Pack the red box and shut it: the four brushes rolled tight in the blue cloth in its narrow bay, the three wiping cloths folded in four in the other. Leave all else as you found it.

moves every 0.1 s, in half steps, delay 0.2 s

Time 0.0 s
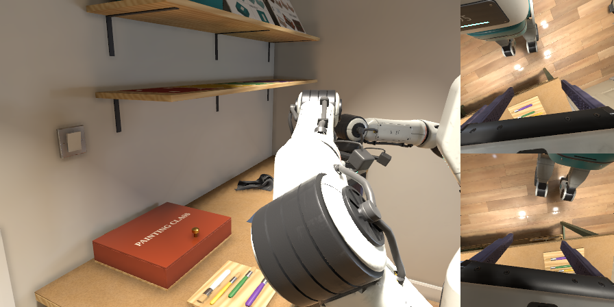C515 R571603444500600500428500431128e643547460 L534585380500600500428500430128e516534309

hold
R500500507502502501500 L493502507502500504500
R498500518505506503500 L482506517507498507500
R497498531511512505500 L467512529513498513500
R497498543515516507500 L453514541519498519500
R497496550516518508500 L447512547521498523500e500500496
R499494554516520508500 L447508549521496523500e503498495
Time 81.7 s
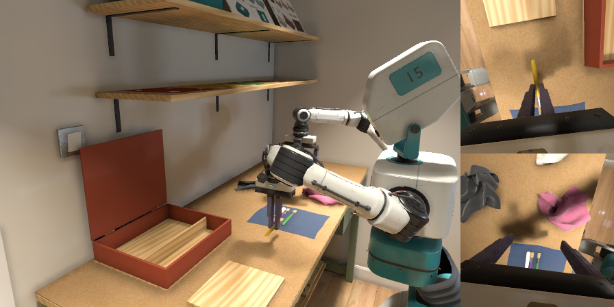C515 R577617605501600500587499450128e651558610 L538636515500600500413500550012e536558439

L551502573e516498572
L549502572e521498572
L549502572e523500572
L548504573e527504574
L546512574e529510573
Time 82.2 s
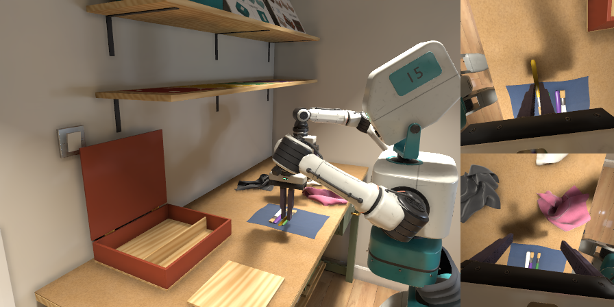C515 R577617605501600500587499450128e651559610 L552637534500600499413500550012e540556459

L541522573
L534532569
L528540560
L518544540
L505540518
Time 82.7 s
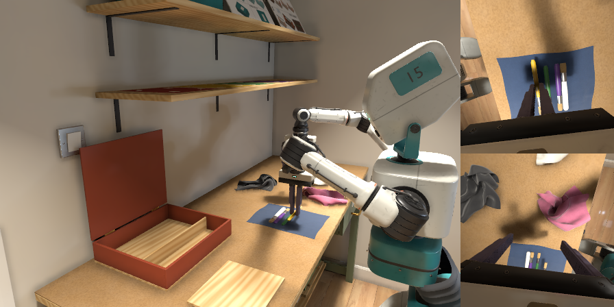C515 R577617605501600500587499450128e651558610 L564642554500600499413501550012e548561480

L498524506
L492508505e502498501
L490502505
L490500505502500501500
L491500504
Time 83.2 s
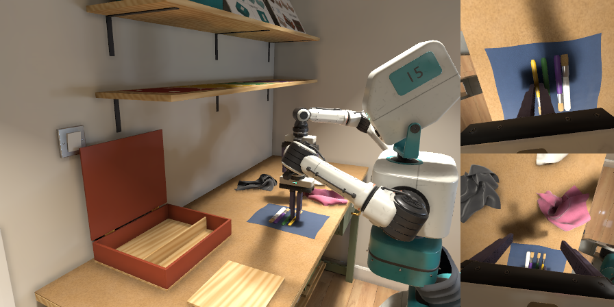C515 R577617605501600500587499450128e651558610 L564649558500600500413500550012e550566486

L490500505
L491500506
L492502505
hold
L497500501
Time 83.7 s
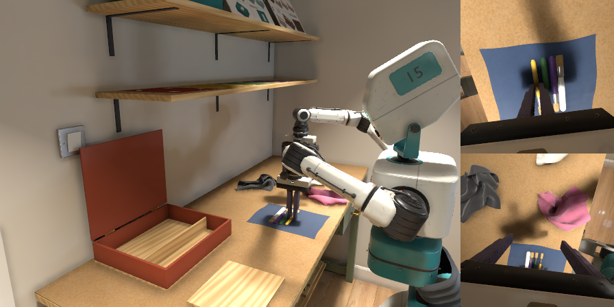C515 R577617605501600500587499450128e651558610 L562649559500600500413500550012e550566486

hold
hold
hold
L502494501
L502486501
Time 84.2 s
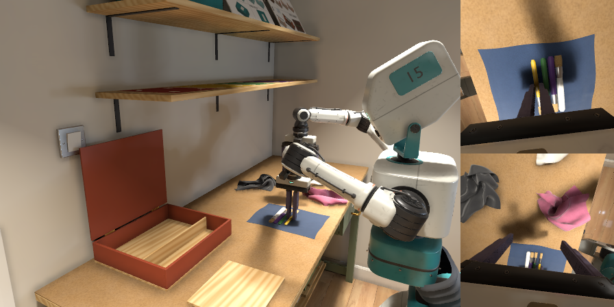C515 R577617605501600500587499450128e651558610 L561650560500600500413499550012e550567487

L500476500498502499500
L497474501
L489482507
L478494512
L474502514
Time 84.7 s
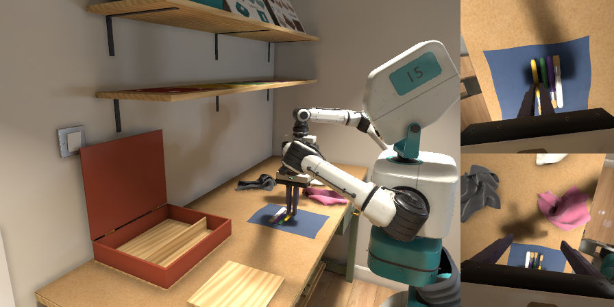C515 R577617605501600500587499450128e651558610 L561645560500600500414500551012e551566486

L474504514
L478504512
L486506508
L493506503
hold
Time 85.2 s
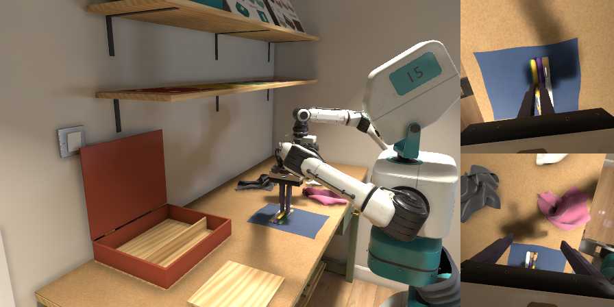C515 R577617605501600500587499450128e651558610 L554645564500600500414501550012e552569489

hold
hold
L500498500500500500506
hold
hold
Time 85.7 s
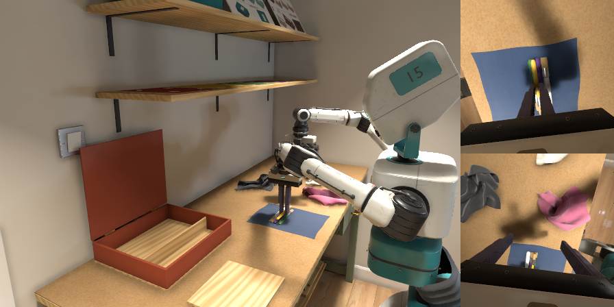C515 R577617605501600500587499450128e651558610 L554646564500600500414500551012e552569489

hold
hold
hold
hold
hold
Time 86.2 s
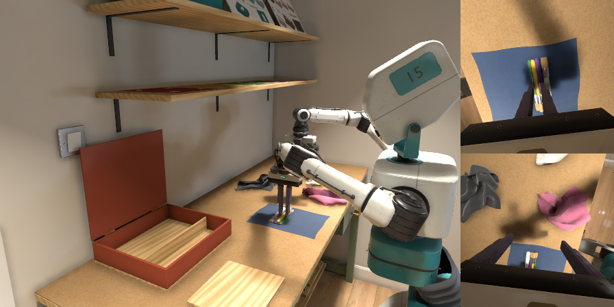C515 R577617605501600500587499450128e651558610 L554645564500600500414500551018e552569489

hold
hold
hold
R489508495500500500491 L500490500
R478516491500500500473 L497480501500500500503e507484497
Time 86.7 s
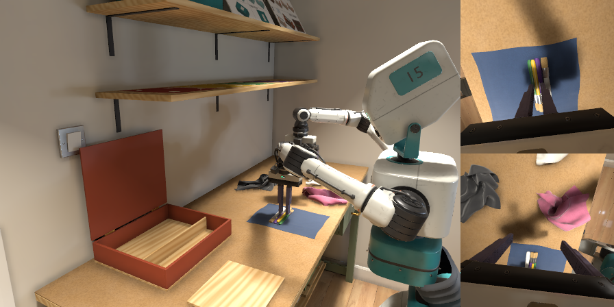C515 R577617605501600500587499450128e651558610 L554645564500600500414500551018e552569489

R464526486 L487476499
R457534482502500501460 L476480497502498501505
R451538481502500501460 L463488495
R451536481499500502461 L454498494501500498503
R451536481499500502500 L450502492
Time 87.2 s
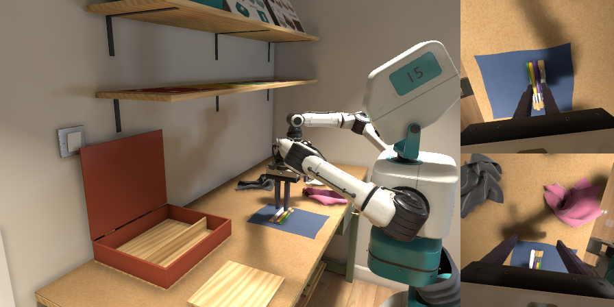C515 R568623601501600500587500450094e644560608 L550641563500600500413500550023e552567488

R451536481500500500482e453508480 L450502492500500500504
R449536480 L450500492
R451538481501500503484 L450502492
R452538482 L452504493
R455538481 L456508495
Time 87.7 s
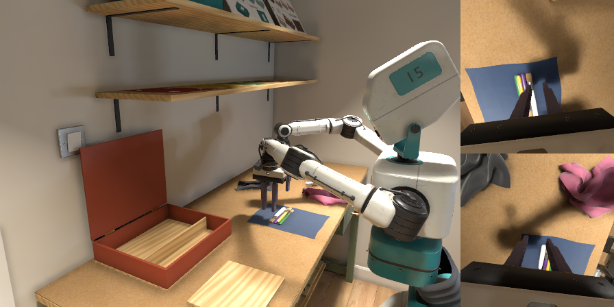C515 R554633596501600500587499450038e630563603 L537641561501600501413500550030e549570487

R462546481 L461522499
R470552483 L468534501499500502503
R480544487e477516488 L477532502
R485530490 L485522502
R492514495 L491510499
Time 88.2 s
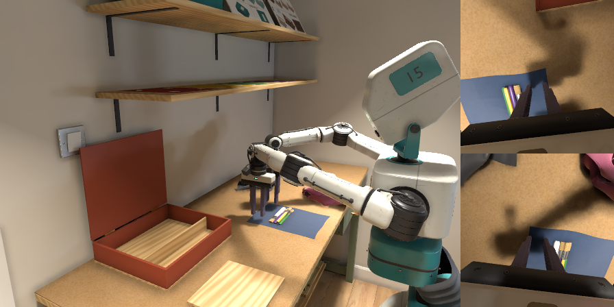C515 R544645591500600500587500450032e619570599 L526646561501600500413501550030e549576489

L497504501
hold
hold
hold
hold
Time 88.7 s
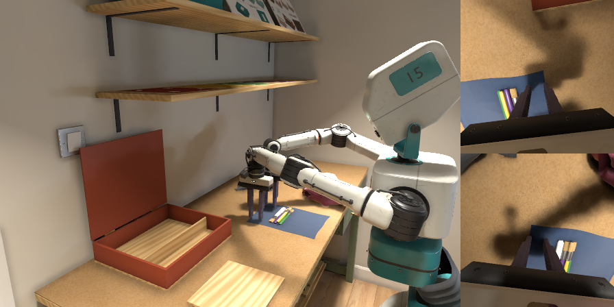C515 R543648590499600500587501450032e617571597 L525648561500600500413500550033e549578490

R500506500 L500504500
R500512500499500497500 L500510500
R500510500
hold
L500500500
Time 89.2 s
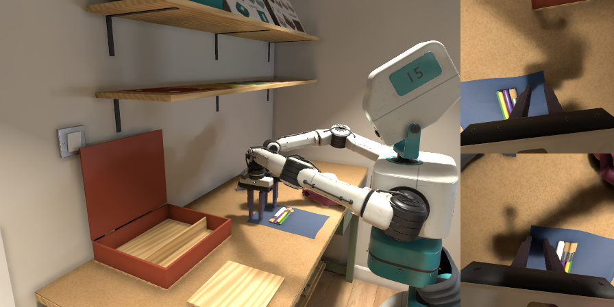C515 R543650590501600500587499450032e617572597 L525650561500600500413500550033e549579490

hold
hold
R500502500 L500502500
L500506500
R500504500 L500508500
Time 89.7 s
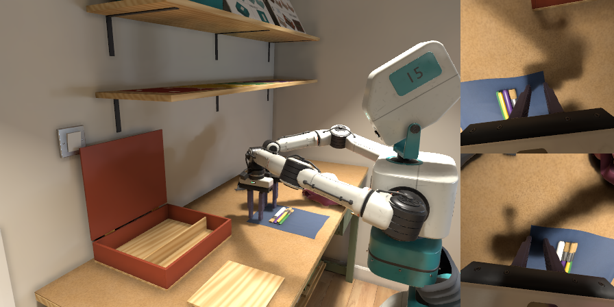C515 R543650590501600500587499450032e617572597 L525650561500600500413500550033e549579490

L500508500500500500497
hold
R500504500
R500506500 L500508500500500500509
hold
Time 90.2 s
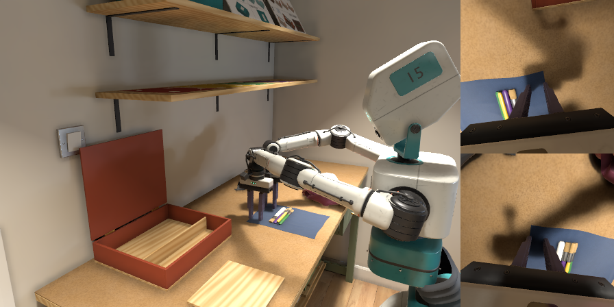C515 R543650590500600500587500450032e617573597 L525650561500600500413500550032e549579490

hold
hold
hold
hold
R503506499500500500494 L501508498498502499494
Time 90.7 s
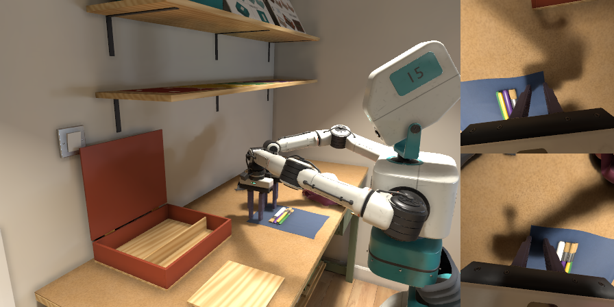C515 R543650590500600500587500450032e617573597 L525650561499600501413499550031e549579490

R504506498 L504508498
R506506499498500499490 L505508496500500500490
R507506497 L507508497
R507504497501500498494 L505508496499500497494
R507506497 L507508497
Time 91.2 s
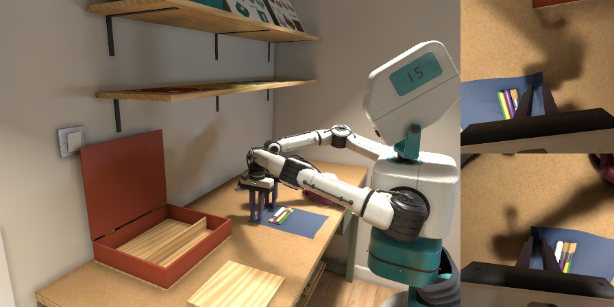C515 R543650590500600500586500450022e617572598 L525650560499600501413499550021e548579489

R506506499498498499494 L505508496498500499494
R507506497 L507508497
R507508497501500498497 L507508497500500500497
R507508497501500498500 L508508495
R507508497
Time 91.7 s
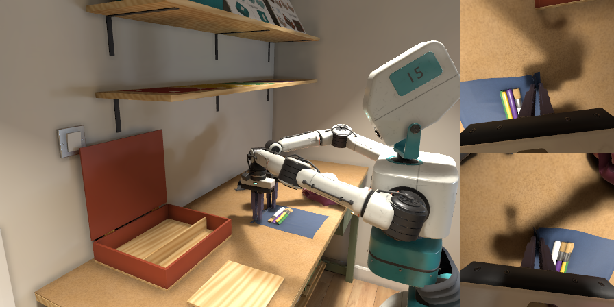C515 R545650589500600500587500450005e618572599 L526650560500600500413499550006e548578488

R507508497498500499495 L505508496
R506508499 L507508497
R504506500
hold
R504508500 L501506498
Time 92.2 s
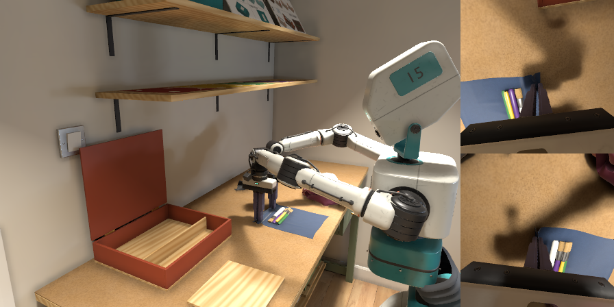C515 R545650588499600500587501450002e619572599 L527650559499600501413499550006e547577486

hold
hold
R502508501 L501508498
hold
hold
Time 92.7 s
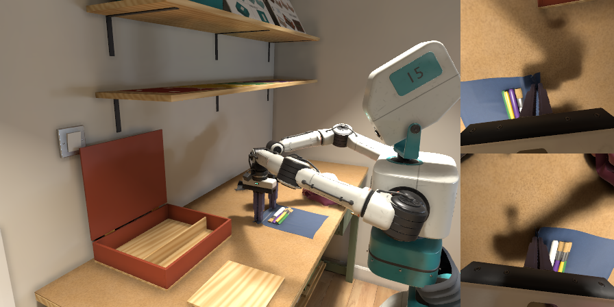C515 R546650588499600500587501450002e620572599 L527650559499600501413499550006e547577486

hold
hold
hold
R503504502503500499500 L504502498
R504498500503500502500 L508498495499500502500
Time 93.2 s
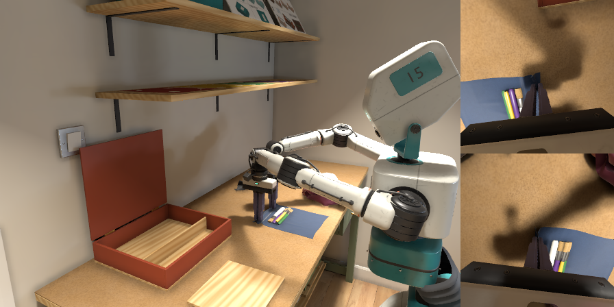C515 R546650588499600500587500450002e619572599 L527650559499600501413499550006e546577486

R506488502504500505500 L508488495501500506500
R506480502505502508500 L506480494503500507500
R508480498504500509500 L509478494505500508500
R509482496502500511500 L510482492508502510500
R510484495502500511500 L510484492509502508500
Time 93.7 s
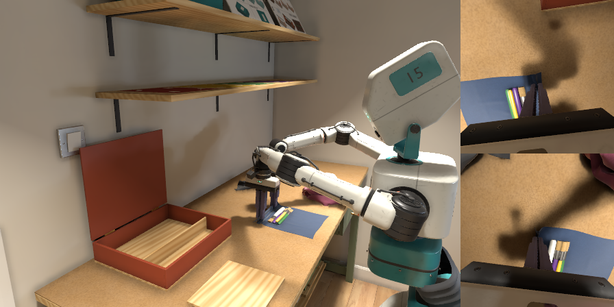C515 R547647588495600503586506450002e622569601 L529647558496600502414495550006e545574483

R511484493502500511500 L510484492509500508500
R510488495502500508500 L509486494507500507500
R507492497503500507500 L508492495505500503500
R503496499 L504496498502500501500
hold
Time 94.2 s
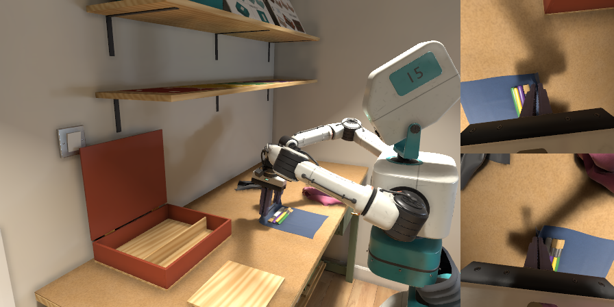C515 R549643587485599506585516450002e630566605 L532643556488599510415484550006e542567475

hold
hold
R503498499501500503500 L502498497502500501500
R507496497 L505496496502500504500
R510492495501500506500 L509492494503500507500e502480489
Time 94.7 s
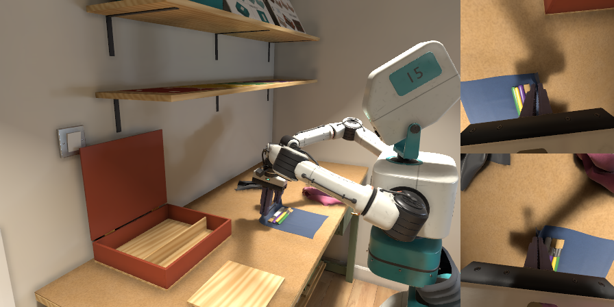C515 R550643586484599506585517450002e631566605 L533643556488599511415484550006e542567474

R511490493502500508500 L510490492505500508500e502476485
R513488491504498509500e525484506 L511488493507500507500e500478481
R513488491504498509500 L513490491506500506500
R513488491502500508500 L511488490505498508500
R514490492502500508500 L513488491506500509500
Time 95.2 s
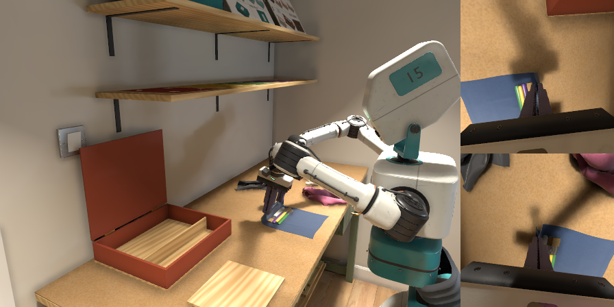C515 R552640585477597508584524452002e636563607 L535640555482597516416476549006e542562471

R510488495504500509500 L511488493507500507500
R510488495502498511500 L509488494507500507500
R510488495502498511500 L509488494509502508500
R510488495502498511500 L511490493509502508500
R513492494502500511500 L511492493509502508500
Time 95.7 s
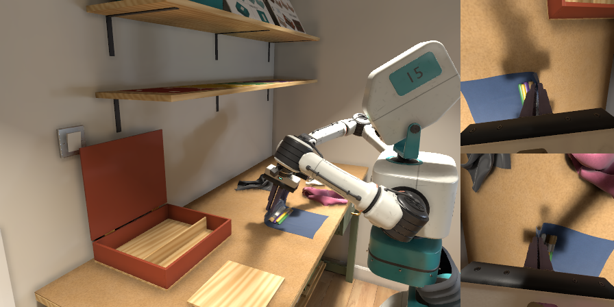C515 R556637583468594510582533453002e643562609 L538637553475594523418467547006e542557466

R513496494502500511500 L513498491507502507500
R513500494504498512500 L513500491507500507500
R514502492502498511500 L513500491506500509500
R513502494502498508500 L511502493507502507500
R509500496501500506500 L509502494504502505500
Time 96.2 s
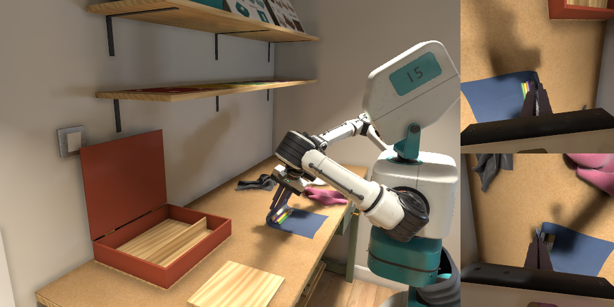C515 R559636581457590512578543455002e650562611 L542636551468590531422457545006e542553461

R504500498501500503500 Le506490499
L501500498500500500500
hold
hold
hold
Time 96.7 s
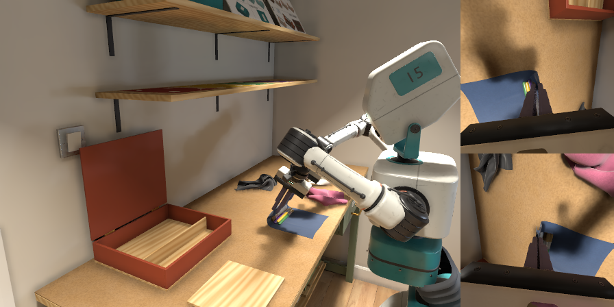C515 R561636580454588512577547456002e653563612 L543636550466588534424453544006e543551460

hold
hold
hold
hold
hold
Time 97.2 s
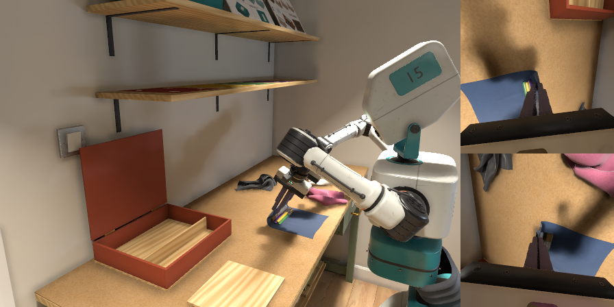C515 R560636580454588512577546456002e653563612 L543636550466588534423453544006e543551460

hold
hold
R503502499502500504500 L501502498501500503500
R506504499503500507500 L504504498504500505500
R508508498504500509500 L507506497506502509500
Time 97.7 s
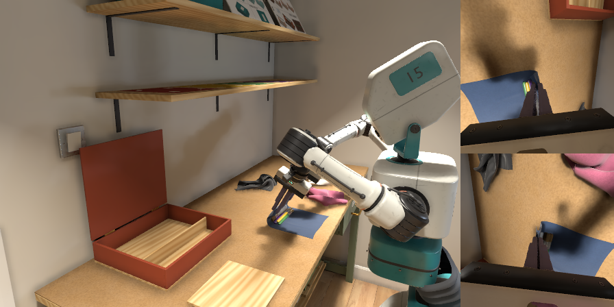C515 R560636580454588512577547456002e653563612 L543636550466588534423453544006e543551460

R509510496504498512500e518504505 L509508494508502510500
R510510495504498512500 L509510494508502510500
R512510496504498512500 L509508494508502510500
R511512498504500512500 L509510494508500510500
R509514496504500512500 L509512494508500510500
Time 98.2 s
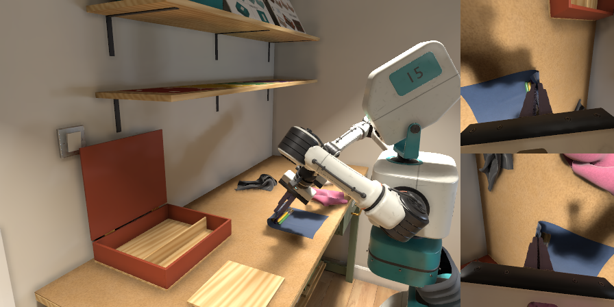C515 R563638579445582515572556459002e657564613 L545638549460582540428444542006e543550460

R509514496507498511500 L507514493507502511500
R509514496506498513500 L507514493507502511500
R511514498506500513500 L507514493507500511500e507502519
R509514496507500511500 L508514495507500511500e507502523
R509512496506502509500 L506512494506500509500
